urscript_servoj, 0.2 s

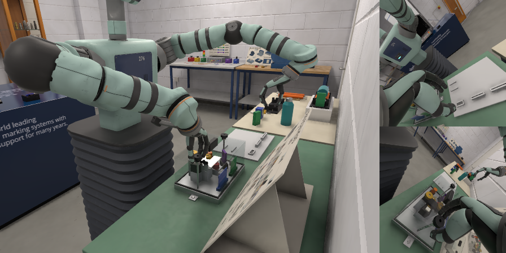R joints 86 64 -95 114 117 -39 -22, 403 -107 135, 0 -1 -100, 8 100 -1, 35, tips 12 16 104, 20 63 105, 5 64 106. L joints 106 43 -137 47 -154 -128 -113, 511 301 213, 0 0 -100, 95 32 0, 35, tips 13 -15 104, 20 -63 106, 6 -63 105. Torso joints 316. Base. Camera 715 -652 469, -49 80 -36, 85 52 -2
servoj([1.4968, 1.1215, -1.6587, 1.9910, 2.0505, -0.6769, -0.3794]) # right
rq_move(145) # right
set_thumb([0.012, 0.016, 0.104]) # right
set_index([0.020, 0.063, 0.105]) # right
set_middle([0.005, 0.064, 0.106]) # right
servoj([1.8453, 0.7421, -2.3967, 0.8187, -2.6818, -2.2258, -1.9748]) # left
rq_move(143) # left
set_thumb([0.013, -0.015, 0.104]) # left
set_index([0.020, -0.063, 0.106]) # left
set_middle([0.006, -0.063, 0.105]) # left
set_torso([0.316])
set_base([0.000, 0.000, 0.0000])

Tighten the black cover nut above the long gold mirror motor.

servoj([1.4059, 1.0321, -1.5085, 1.8196, 2.4056, -1.0337, -0.8347]) # right
set_thumb([0.012, 0.017, 0.104]) # right
set_index([0.020, 0.064, 0.105]) # right
servoj([1.8427, 0.7408, -2.3963, 0.8134, -2.6791, -2.2302, -1.9741]) # left
rq_move(145) # left
set_thumb([0.013, -0.016, 0.105]) # left
